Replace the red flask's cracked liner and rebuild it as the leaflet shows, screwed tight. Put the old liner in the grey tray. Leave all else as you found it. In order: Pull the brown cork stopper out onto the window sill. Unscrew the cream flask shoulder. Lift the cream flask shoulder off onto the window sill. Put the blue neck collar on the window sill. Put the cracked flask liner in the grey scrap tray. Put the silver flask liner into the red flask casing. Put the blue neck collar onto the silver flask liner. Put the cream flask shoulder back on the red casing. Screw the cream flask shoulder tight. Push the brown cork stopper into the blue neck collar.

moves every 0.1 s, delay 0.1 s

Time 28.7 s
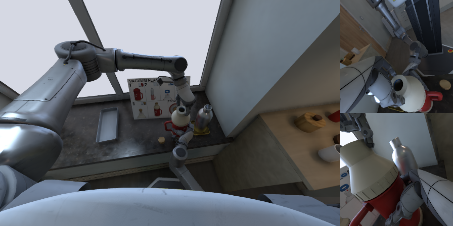C554 R514667349465544583592500539095t509493634i525605637m507603636r489602632e551645223 L514628349498600501432498574036t512489634i518421635m507451568r489453560e422553341 E503554

Rt491537501 L500499500500457498500t505457489e481467496
Rt491537501r501494501 L500499499500463499500t505457489
Rt490537501 L500499498500469499500t505457489e492481497
Rt490537501i500488502 L501499497500472499500t505457489
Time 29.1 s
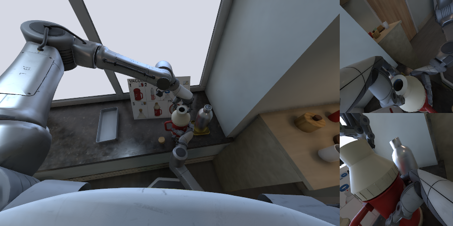C554 R514667349465544583592501539095t509493634i525605637m507603636r490602632e551645223 L514628351498600500401498512036t512488634i518421635m507451567r489453560e413538339 E503554

Rt490537501r500495500 L500500497501468499500t505457489
Rt490537501 L500500498501458499500t505457489
Rt490537501 L499500500501450499500t505457489
Rt490537501 L500500501501447499500t505457489
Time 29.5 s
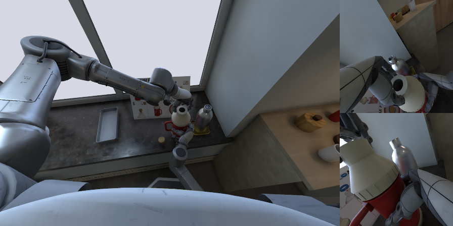C554 R514667349465544583592500539095t509493634i526605637m507603636r490602632e552645223 L514628350499600499406498467036t512488634i518421635m507451567r489453560e406553336 E503554

Rt490537501r500494501 L500500500501446500500t505457489e522542499
Rt490537501 L500499499501447500500t505457489
Rt490537501 L501499498501447501500t505457489e545527504
Rt490536501r501495500 L500499498501447501500t505457489e551521504
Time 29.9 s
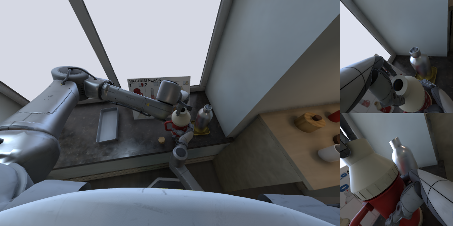C554 R514667349465544583592501539095t509493634i525605637m507603636r489602632e551645223 L513628351501600499459499409036t512488634i518421635m507451568r489453560e413572335 E503554

Rt490536501 L500499497501447502500t505457489e553501508
Rt490536501 L500499497500447502500t506457489e554479512
Rt490536501 L501499497500451502500t506457489e548471511
R499499499t490536501r500494501 L501499497500462502500t506457489e537474507
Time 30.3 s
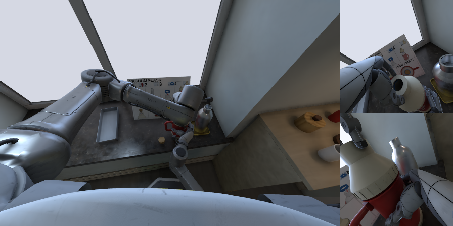C554 R514668349465544583592501539095t509494634i525605637m507603636r490602632e551645224 L512628351502600499537499407036t512488634i518421635m507451568r489453560e433573338 E503554

Rt490536501 L501499498500475502500t506457489e525480504
Rt490536501 L500499498500488501500t506457489
Rt490536500r501495501 Lt506457489
Rt490536501 L501499499t506457489
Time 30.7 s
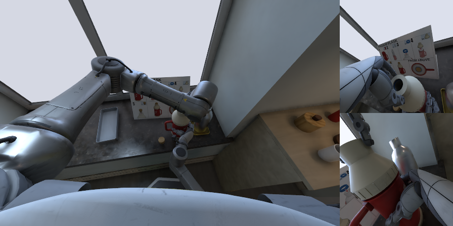C554 R514667349465544583592501539095t509494634i525605637m507603636r489602632e551645224 L511628351500600500571500429036t512488634i518421635m507451568r489453560e443565340 E503554

Rt490536500 Lt506457489
Rt490536500r500496500 Lt503473496i502528492e502495501
Rt490536501 Lt500495500i500505500
Rt490536501 L501499499500501500500t500501500i500499500e501489502
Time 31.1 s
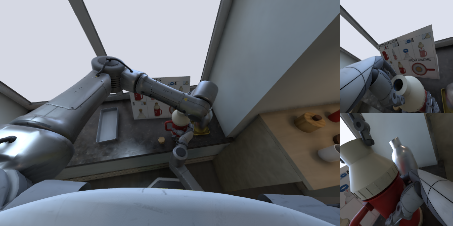C554 R514667349465544583592501539094t509494634i525605636m507603636r490602632e551645223 L512628351500600500571500429036t512488634i517421635m507451568r489453560e444564340 E503554

Rt490536501r501495500 L501499499500502500500e502487502
Rt489536501r501494501 L501500499500504500500i501500500e501487502
Rt489536501m499483500 L501499499500506500500t500501500i501500500e500487502
Rt489536501 L501499499500511500500t499504500i501498500e497480503
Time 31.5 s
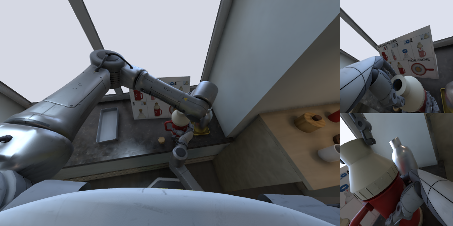C554 R514668349465544583592501539094t509494634i526605637m507603636r490602632e551645224 L512628351500600500569500427040t512490634i517417636m507451567r489453560e444560341 E503554

Rt489536501r500496500 L501499499500521500500i500492500m500501505r500502504e491477503
Rt489536500 L501499499500531500500t499504500i500488500m500501506r500503507
Rt489536501 L501498499500540500500t500501500i499490500m500500506r500503507
Rt489536501r500495501 L501499499499548499500t500499500i499496500m500500507r500501506
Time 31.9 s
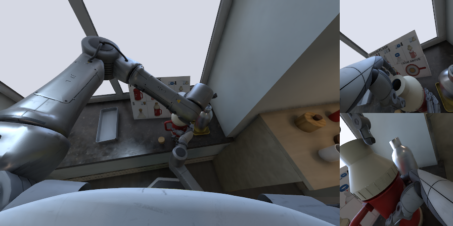C554 R513667349465544583592501539094t509494634i526605637m507603636r490602632e551645223 L512628351499600500536500407048t511494634i517407636m507452572r489456565e438549342 E503554

Rt489536501 L501499498499551499500m500500506r500500504
Rt489536501 L500499498500551499500t500498500m500501505r500500503
Rt489536500 L500499498500551499500i500501500e455487494
Rt489536500r501496500 L500499498500551499500
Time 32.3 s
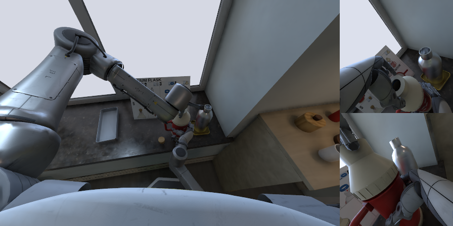C554 R514667349465544583592500539095t509493634i526605637m507603636r489602632e551645223 L513628351499600500471499404048t511493634i516405636m507452579r489456570e424546341 E503554

Rt489536500 L500499498499551498500e472479492
Rt489536501 L500499498499550498500
Rt489536501r500495500 L500498498499551499500e507457497
Rt489536501 L501498499499551499500
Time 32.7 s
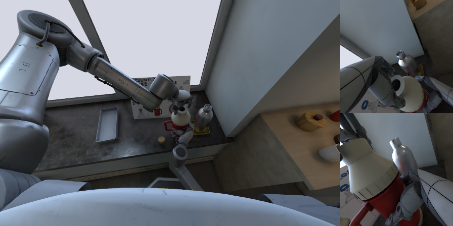C554 R514666349465544583592500539094t509494634i526605637m507603636r490602632e551645223 L514627349499600500408499461047t511493634i516406636m507453580r489457571e416529338 E503554

Rt489536501 L501498500499550498500e559443498
Rt489537501r500494501 L500498500499550499500
Rt489537501 L498498500500550501500e565477496
Rt489537501 L499498499500550501500e546505501
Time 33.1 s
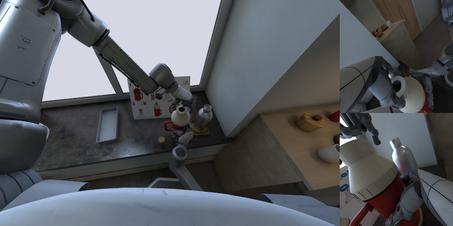C554 R513667349465544583592500539095t509493634i526605637m507603637r489602632e551645224 L513628349501600501407500536047t511493634i516406636m507453580r489457571e440512337 E503554

Rt489537501r501496500 L499499498499551501500e529525506
Rt489537501 L498500499499551501500e521538509
Rt489537501 L498501499499551502500e518543508
Rt489537501r500495501 L498501500500550502500e525539505
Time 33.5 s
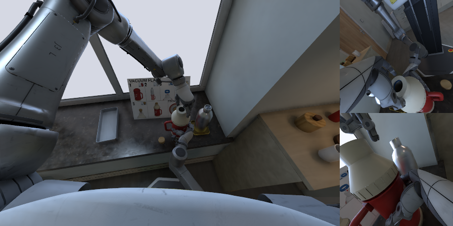C554 R514667349465544583592500539095t509493634i526605637m507603637r490602632e551645223 L513627349502600501458500591047t511493634i516406636m507453580r489457571e449525340 E503554

Rt489537501 L498500501500550502500
Rt489537501 L500500499500546501500e535517496
Rt489537501r501496500 L501500499500537501500e524517497
Rt489537501 L500500500500525502500e514515498
